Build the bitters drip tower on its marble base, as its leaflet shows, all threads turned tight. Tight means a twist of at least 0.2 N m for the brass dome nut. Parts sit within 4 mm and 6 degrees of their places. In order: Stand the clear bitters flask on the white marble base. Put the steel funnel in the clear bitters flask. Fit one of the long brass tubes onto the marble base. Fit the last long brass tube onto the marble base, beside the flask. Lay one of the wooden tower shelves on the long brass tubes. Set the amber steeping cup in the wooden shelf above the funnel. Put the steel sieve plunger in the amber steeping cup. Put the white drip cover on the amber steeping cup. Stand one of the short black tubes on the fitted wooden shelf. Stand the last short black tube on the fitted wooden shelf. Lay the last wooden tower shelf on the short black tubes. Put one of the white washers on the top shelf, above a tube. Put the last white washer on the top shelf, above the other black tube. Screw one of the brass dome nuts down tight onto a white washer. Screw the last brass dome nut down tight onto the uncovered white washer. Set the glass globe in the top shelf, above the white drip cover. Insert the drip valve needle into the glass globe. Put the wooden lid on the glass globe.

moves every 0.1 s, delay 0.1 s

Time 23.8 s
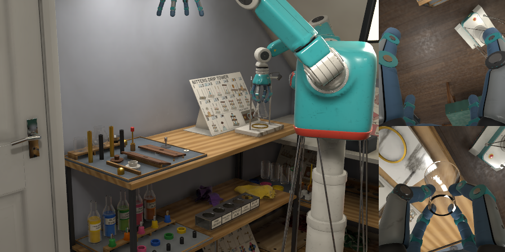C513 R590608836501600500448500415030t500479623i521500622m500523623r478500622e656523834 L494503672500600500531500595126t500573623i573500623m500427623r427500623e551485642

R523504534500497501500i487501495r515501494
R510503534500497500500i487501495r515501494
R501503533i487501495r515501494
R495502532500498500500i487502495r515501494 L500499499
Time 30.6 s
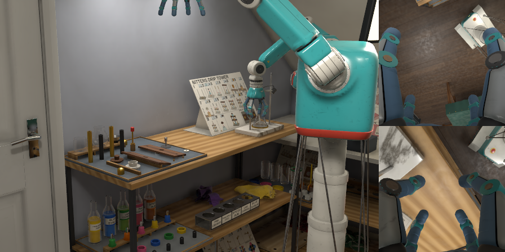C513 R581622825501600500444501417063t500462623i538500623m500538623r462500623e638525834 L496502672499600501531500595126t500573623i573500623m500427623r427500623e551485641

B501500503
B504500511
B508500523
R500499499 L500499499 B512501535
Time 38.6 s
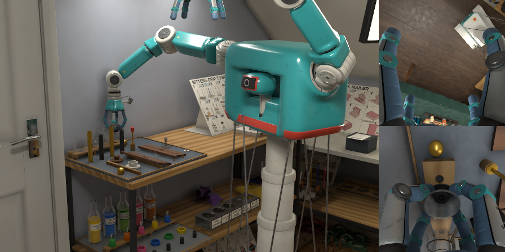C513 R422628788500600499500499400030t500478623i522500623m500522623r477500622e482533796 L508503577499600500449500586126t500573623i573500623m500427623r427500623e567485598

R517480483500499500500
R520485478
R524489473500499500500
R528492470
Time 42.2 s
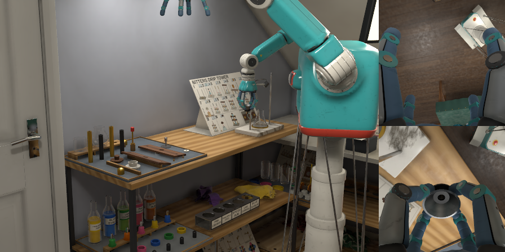C513 R575615828500600500437500422030t500478623i522500623m500522623r477500622e636524839 L499502660499600500519500598126t500573623i573500623m500427623r427500623e557485636

L500499499 B492479457
hold
R498499500 L498499499
hold
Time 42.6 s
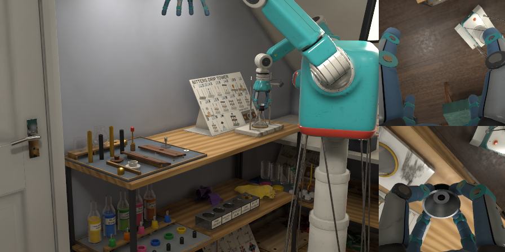C513 R590615832500600500430500429030t500478623i522500623m500522623r477500622e652524837 L498502672499600500529500596126t500573623i573500623m500427623r427500623e554485642

R500498499 L502498498
hold
hold
hold
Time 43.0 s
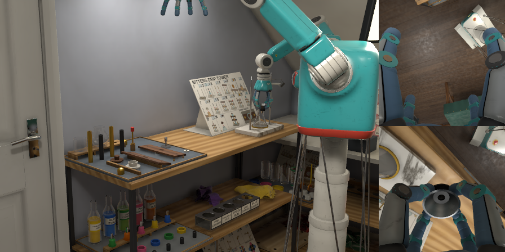C513 R591615832500600500429500429030t500478623i522500623m500522623r477500622e652524837 L498502672499600501529500596126t500573623i573500623m500427623r427500623e553485643

L500499499
hold
hold
R505497503 B500500500
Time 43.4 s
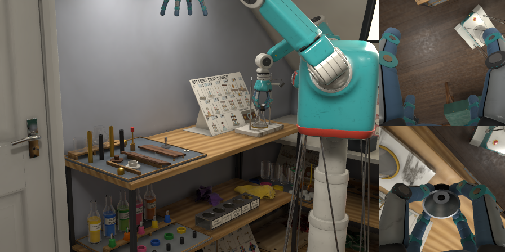C513 R590615832500600500429500429030t500478623i522500623m500522623r477500622e652524837 L498502672499600501529500596126t500573623i573500623m500427623r427500623e553485643

R509495508
R514491516500499500500
R523487523 L502498500
R524486527 L504497501
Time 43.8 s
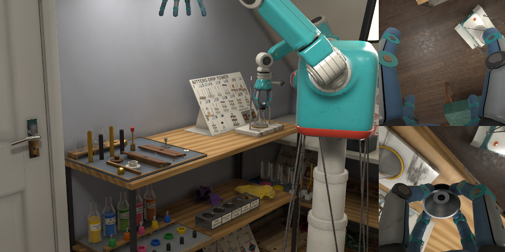C513 R592613836500600500430500429030t500478623i522500623m500522623r477500622e656524837 L496503672499600500529500596126t500573623i573500623m500427623r427500623e553485642

R519488528500499500500
R511490528m499485493r513500495
R506490528
R501491528500499500500
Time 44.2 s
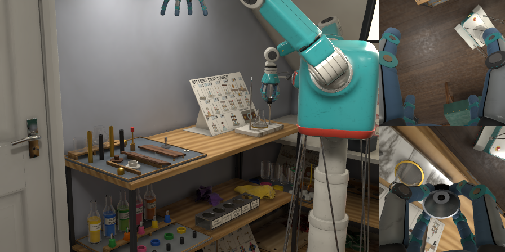C513 R601608848500600499430499428030t500478623i522500623m500522623r477500622e666524835 L497503673499600501529500596126t500573623i573500623m500427623r427500623e553485643

R496493527 L503498498
R489495527501499500500 L502498498
R484498527501498500500
R486504524
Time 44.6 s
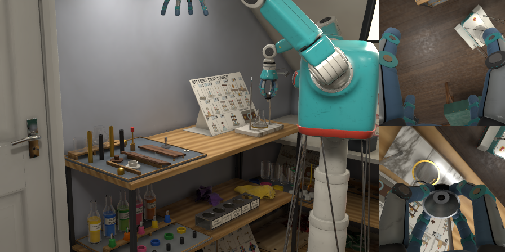C513 R600606860500600499431499428030t500478623i522500623m500522623r477500622e662524835 L498502672499600501529500596126t500573623i573500623m500427623r427500623e553485643

R490510520
R494515514500499500500 L502498499
R497519508
R499516504e487502501
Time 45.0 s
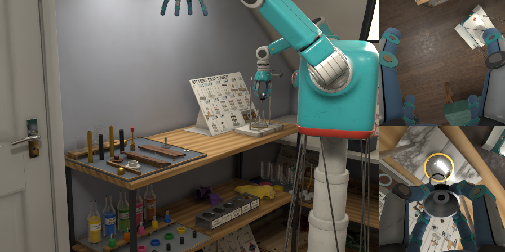C513 R595610869500600499433500426030t500478623i522500623m500522623r477500622e652525837 L498502672499600501529500596126t500573623i573500623m500427623r427500623e553485643

R500511501
R500504500
hold
hold
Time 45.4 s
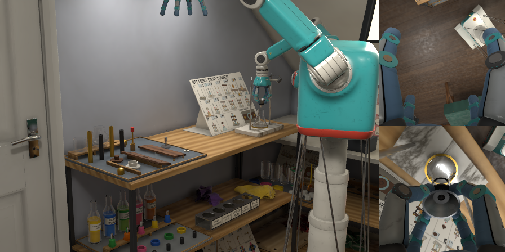C513 R595616870500600499433500426030t500478623i522500623m500521623r477500622e648526838 L498502672499600501529500596126t500573623i573500623m500427623r427500623e553485643

hold
hold
R500500500
R499502500
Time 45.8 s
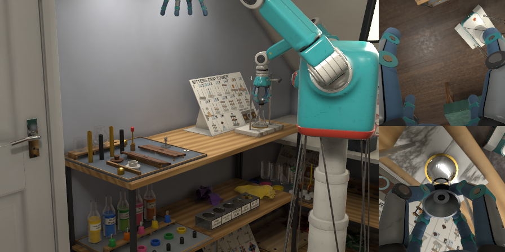C513 R595616870500600500433500426030t500478623i522500623m500521623r477500622e648526838 L498502672499600501529500596126t500573623i573500623m500427623r427500623e553485643

R498504500
R498504499
R499504499t500510496m499485493
R500504500m499485493
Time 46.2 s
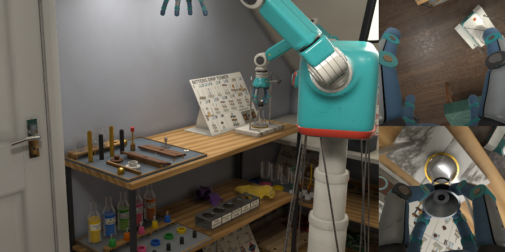C513 R594618870500600500433500426030t500478623i522500623m500521623r477500622e647527838 L498502672499600501529500596126t500573623i573500623m500427623r427500623e553485643

R501504500m499485493
R501504500m499485493
R501504500m499485493
R501504500m499485493
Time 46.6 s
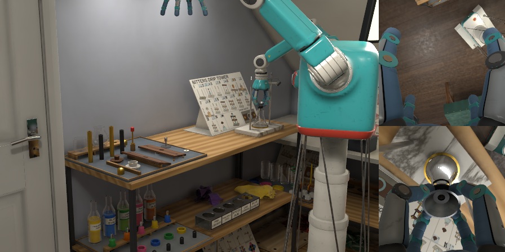C513 R594620870500600499433500426030t500478623i522500623m500522623r477500622e645528838 L498502672499600501529500596126t500573623i573500623m500427623r427500623e553485643

R501504500m499485493
R501504499m499485493
R501505499m499485493
R501505500m499485493r513499495
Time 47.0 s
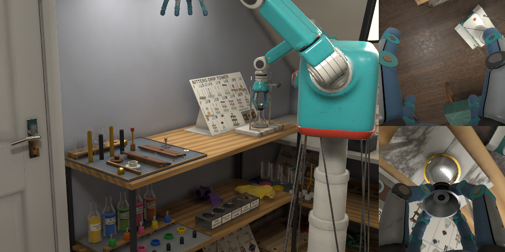C513 R594622870500600500433500426030t500478623i522500623m500522623r477500622e644528838 L498502672499600501529500596126t500573623i573500623m500427623r427500623e553485643

R500504500i486499494m499485493r513499495
R500503499i486499494m499485493r513499495
R501499500i486499494m498485493r513499495
Ri486499494m498485493r513499495
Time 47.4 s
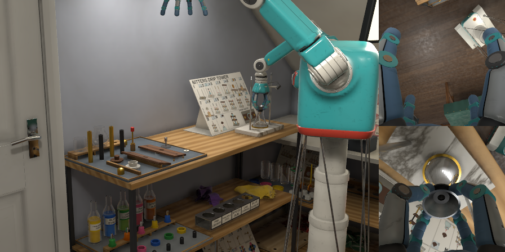C513 R594624870500600500433500426030t500478623i522500623m500521623r477500622e644529838 L498502672499600501529500596126t500573623i573500623m500427623r427500623e553485643

Ri486499494m498485493r513499495
Ri486499494m498485493r513499495
R501499499i486499494m498485493r513499495
Ri486499494m498485493r513499495
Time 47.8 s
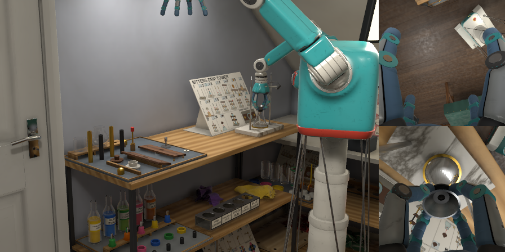C513 R594624871500600500433500426030t500478623i522500623m500522623r477500622e644529838 L498502672499600501529500596126t500573623i573500623m500427623r427500623e553485643

Rt500507497i490500496m499489496r509500497
Rt500502499i497500499m500497499r503500499
Rt500499500i501500500m500501500r499500500
Rt500498500i502500500m500502500r498500500
